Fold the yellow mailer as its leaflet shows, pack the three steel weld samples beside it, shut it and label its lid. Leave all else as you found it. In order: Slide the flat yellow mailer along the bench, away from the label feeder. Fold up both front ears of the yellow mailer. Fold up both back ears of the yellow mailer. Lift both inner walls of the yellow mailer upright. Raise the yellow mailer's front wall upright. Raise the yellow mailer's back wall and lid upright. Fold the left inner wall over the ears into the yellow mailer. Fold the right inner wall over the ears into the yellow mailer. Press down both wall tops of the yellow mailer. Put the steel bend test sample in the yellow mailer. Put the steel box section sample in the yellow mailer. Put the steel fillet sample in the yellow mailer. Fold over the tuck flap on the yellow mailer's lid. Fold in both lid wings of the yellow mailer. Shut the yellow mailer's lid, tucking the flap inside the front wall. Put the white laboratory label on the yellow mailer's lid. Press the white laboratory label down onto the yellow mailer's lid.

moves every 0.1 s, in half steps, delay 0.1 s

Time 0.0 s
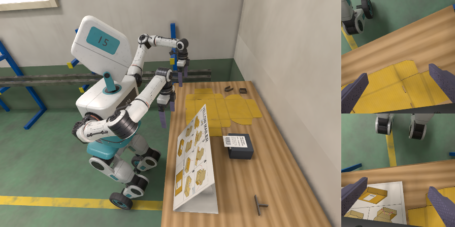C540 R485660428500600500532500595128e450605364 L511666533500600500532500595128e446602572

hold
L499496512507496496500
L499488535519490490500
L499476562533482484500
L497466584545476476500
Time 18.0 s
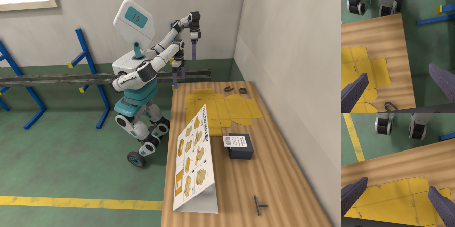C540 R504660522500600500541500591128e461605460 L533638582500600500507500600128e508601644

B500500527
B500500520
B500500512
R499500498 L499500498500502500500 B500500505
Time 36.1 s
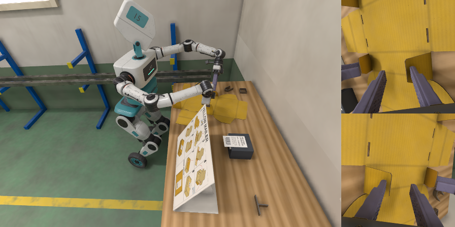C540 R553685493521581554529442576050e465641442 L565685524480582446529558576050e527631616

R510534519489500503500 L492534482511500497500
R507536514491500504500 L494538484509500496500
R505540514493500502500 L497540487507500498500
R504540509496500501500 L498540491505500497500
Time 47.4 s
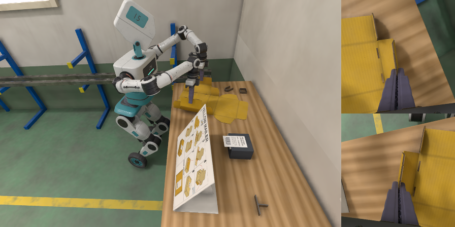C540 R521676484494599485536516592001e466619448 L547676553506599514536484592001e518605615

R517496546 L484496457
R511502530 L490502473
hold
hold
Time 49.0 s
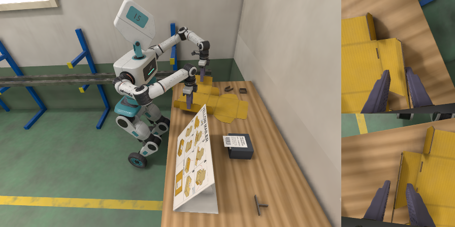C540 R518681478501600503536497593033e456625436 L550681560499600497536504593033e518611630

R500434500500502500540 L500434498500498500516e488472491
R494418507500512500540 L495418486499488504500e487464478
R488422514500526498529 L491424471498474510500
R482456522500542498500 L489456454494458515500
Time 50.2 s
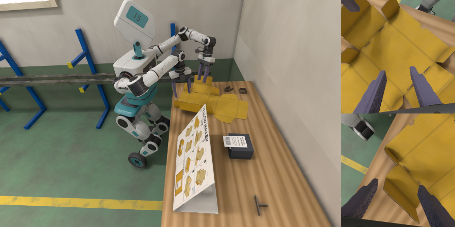C540 R507666492508600500596493526084e451612438 L543667530479594474446511583049e519606613

R474542531503562497500 L488574433491440520500e512524495
R474546531502560499500 L490586434491440520500e514530493
R474546529502558499500 L491584438491444520500e513528489
R480534522500544498500 L491562452492458515500
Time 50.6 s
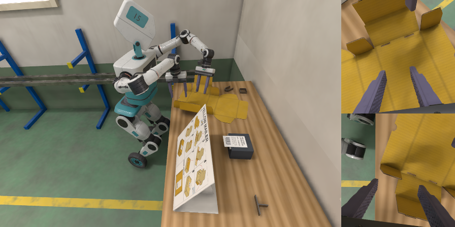C540 R501675499509600498598490481084e452610439 L541683515480589459414504551049e521611610

R488520514500526500500 L495536472496476507500
L499516489497490503500
R498502501502502500500 L501506496
hold
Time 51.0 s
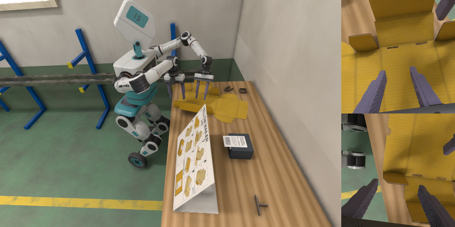C540 R499679502509599496593490464084e453610441 L540690510482587454407500536049e522614608

R500500500500500500500
hold
R502508500 L501506502
R504540501 L503532503
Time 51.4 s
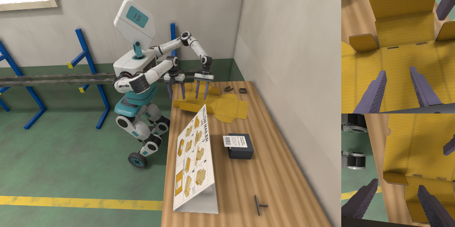C540 R499679502509599496593490464084e453610440 L540690510482586453407500536049e523614608

R505570503498502500500e516522500 L505558505500500498500
R506566501e514518501 L505562503
R504542501 L503548503
R509518496 L500526500
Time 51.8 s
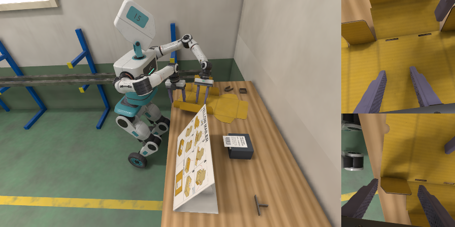C540 R500691502509599495592489463084e456613441 L541701511482587453407500536050e524619608

R517502492
R521492491
R520484493
R523482491500500498500
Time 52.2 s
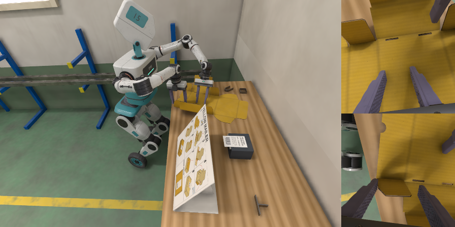C540 R502691501509600496593490463085e457615441 L541701510482586453407501536049e524620608

R525480490
R530480487
R534480486
R539482485
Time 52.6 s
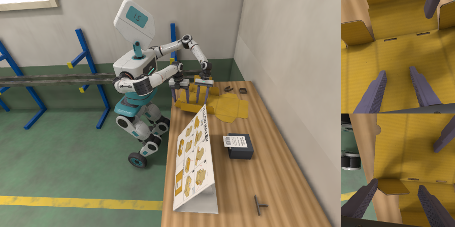C540 R506687499508600496593491463085e457614441 L542701510483586452407501536049e524620608

R543486484
R546494483500500498500
R548500481500500500500
R549508479500500502500
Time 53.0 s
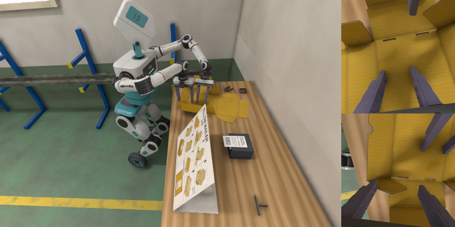C540 R514683497507600497593492463085e458614443 L542701510483586452407501536049e524620608

R549518479501500504500
R546530481503500505500
R540536481503500505500 L493516504
R524534487501500502500 L489488510
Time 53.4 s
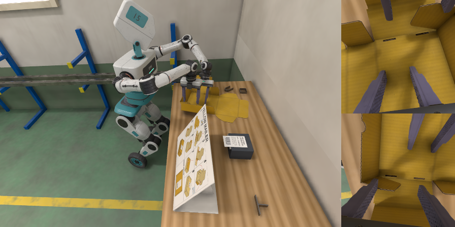C540 R523684493501600500593499463084e463617446 L542701510483586452407501536049e525620608

L483456518
L469424525500500500500
L448418534e471436548
L431428538
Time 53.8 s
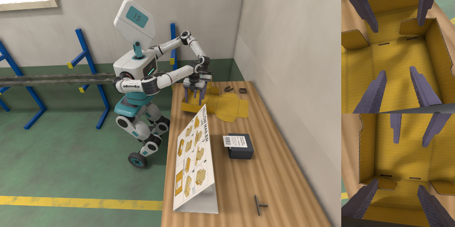C540 R525685492499600500593501463083e465618448 L536690515483587453407501536049e522614613

L420442538
L419468533
L428496523
R498524500 L453528498
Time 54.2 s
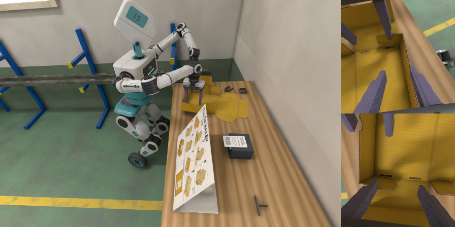C540 R525685492499600500593501463083e465618448 L519680522483587453407501536049e515603624

L477552476
L487556470
L492546475e509506463
L495526486e503500478
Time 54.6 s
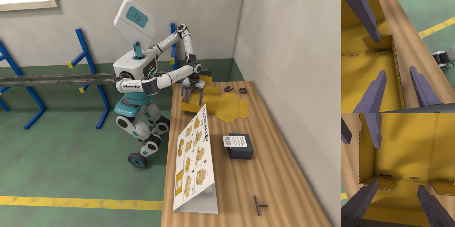C540 R526685492499600500593501463083e465618448 L514690518482587454407500536049e516603620

hold
hold
L502500499500500500460
L502500499500500500460
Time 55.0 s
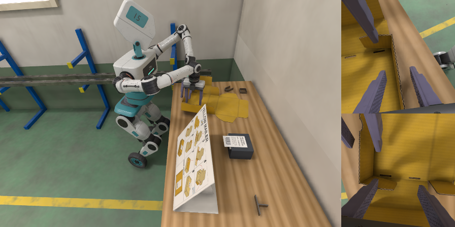C540 R526685492499600500593501463083e465618448 L513692517482587453407500536049e517604617

L500502500500500500460
L500502500500500500460
L502500499500500500474
hold
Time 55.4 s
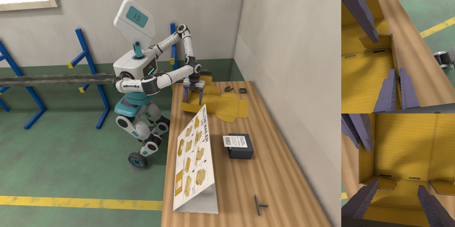C540 R526685492499600500593501463083e465618448 L513692517482587453407500536009e517604617

hold
hold
L500502500
L500510500
L500518500
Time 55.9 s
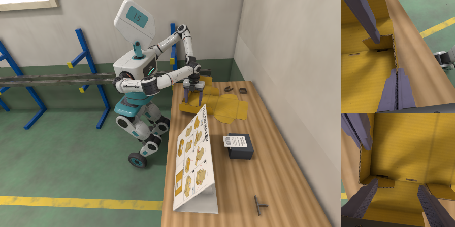C540 R525686492499600500593501463084e465619447 L513692517482587453407500536002e517604617

L500520500
hold
hold
R500484500e495484503
R507456498500500500500
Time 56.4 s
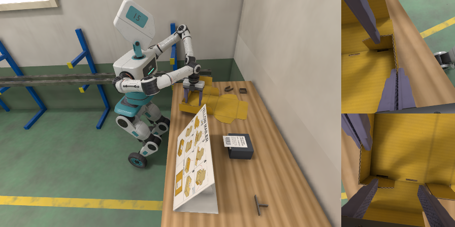C540 R525686492500600500593500463084e465619447 L513692517482587453407501537002e517604617

R534452488501500504500
R560470476503500511500
R571484472507500514500
R566496473506500510500
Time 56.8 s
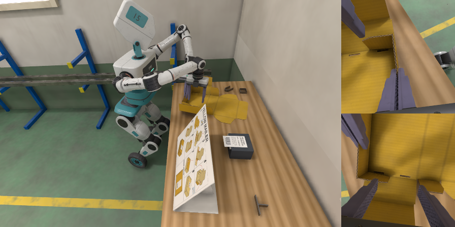C540 R531678490495600501593505463084e469616453 L513692517483587453407501537002e517604617

R562512476
R562520476
R555528477
R535550484
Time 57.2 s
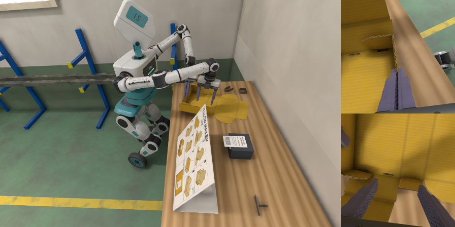C540 R545679484490599504592511463084e479622468 L513692517483587453407501536002e517604617

R514568493
R505560497
R502540500
R493516502
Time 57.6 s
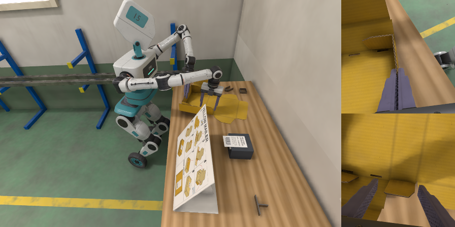C540 R549690483490599504592510463084e481628471 L513692517483587453407501537002e517604617

R484502504
R484490506
R482488508
R479486509
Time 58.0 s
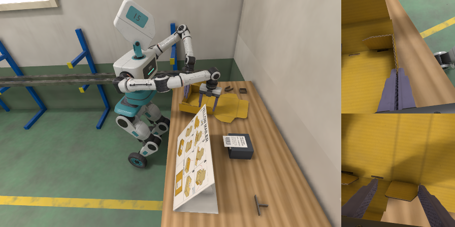C540 R547691483492600503592509463085e479627465 L513692517482587453407501537002e517604617

R477486511
R472486514
R465486516
R461488517
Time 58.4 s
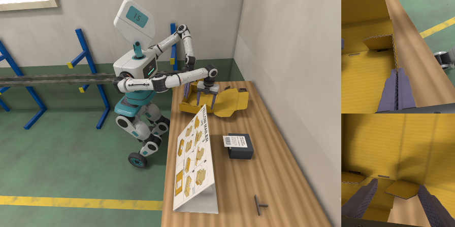C540 R543687485493600503593507463085e476624461 L513692517482587453407501537002e517604617

R459494516
R456500518e481486479
R454508519501498504500
R454516519500498500500
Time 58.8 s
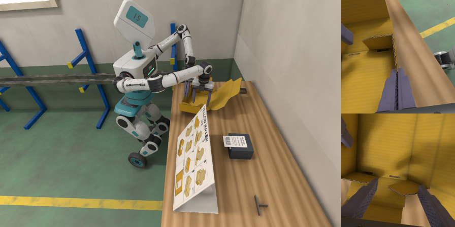C540 R536683488494600503593507463085e472620455 L513692517482587453407501537002e517604617

R454524519499500498500
R457532516499500498500
R464536514499500498493 L500518498
R481534510501500502500 L500510498
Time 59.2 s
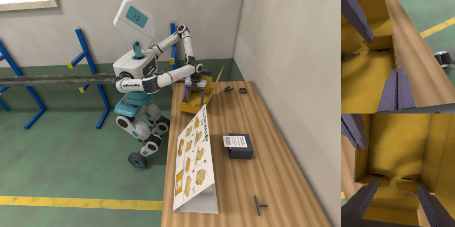C540 R527684492500600499593499463084e466617449 L513692517483587453407501537002e517604617

R497532505504500509500 L500504498501500502532
R497532505 L502502499
hold
hold
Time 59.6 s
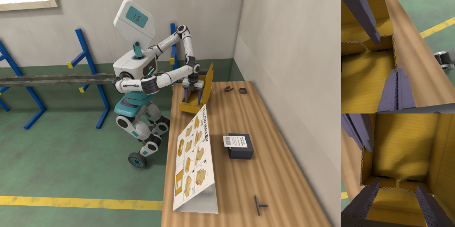C540 R524686493500600499593500463076e465618448 L513692517482587453407501537002e517604617

hold
hold
L503494505
L511460521
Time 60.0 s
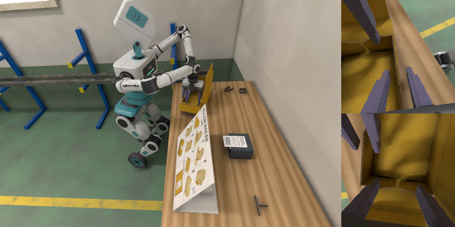C540 R524686493500600499593500463076e465618448 L513692517482587453407501537034e517604617

L521428540500500498516
L529414557497508495500
L537414565494520490500e476500579
L551424575490534481500e480516581
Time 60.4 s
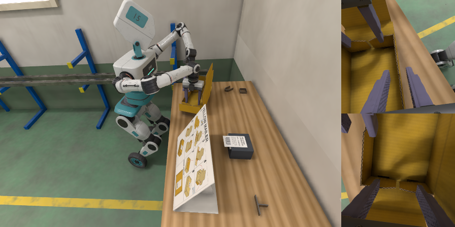C540 R524686493500600499593500463076e465618448 L516678525483586453408503538034e513602628

L558438581486546474500e483532582
L563454584483550471500e485542575
L562468580483552469500
L562484573483552469500
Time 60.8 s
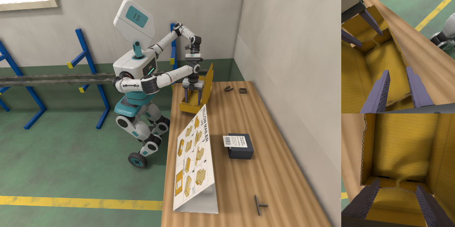C540 R524686493500600499593500463076e465617448 L528664543484584448426524562045e509608646

L563496569483552469500
L562502567483552469500
L560504567485552469500e497530520
L560506565484552467500e499524512
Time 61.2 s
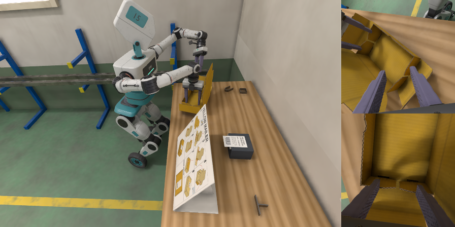C540 R524686493500600499593500463076e465617448 L540661558483581444463548580050e508618655

L562514559484552467500e505524505
L567540546485550469500e517528492
L567562529486546472500e526528478
L554560514489534479500
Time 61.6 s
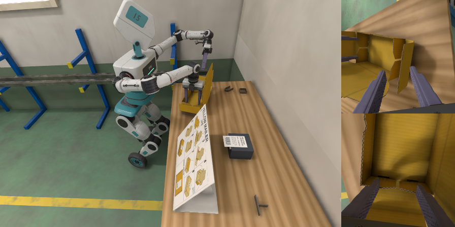C540 R524686493500600499593500463076e465617448 L553664571479578441507562578050e509624656

L536544503493520486500
L519524499498510493500
hold
hold
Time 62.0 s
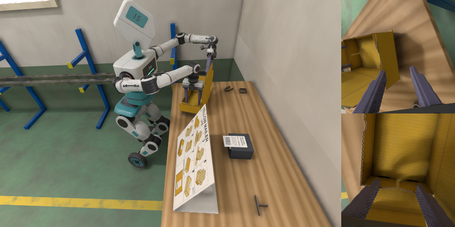C540 R524686493500600499593500463076e465618448 L561674573477577440528564571050e513628652

hold
hold
hold
L505504497
L505504495
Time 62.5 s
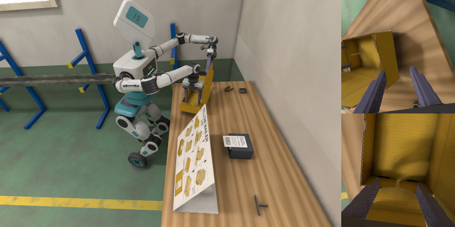C540 R525686493500600499593500463076e465618448 L561674573477577440528564571050e513628652

hold
hold
hold
L502542492
L497574481500500502500
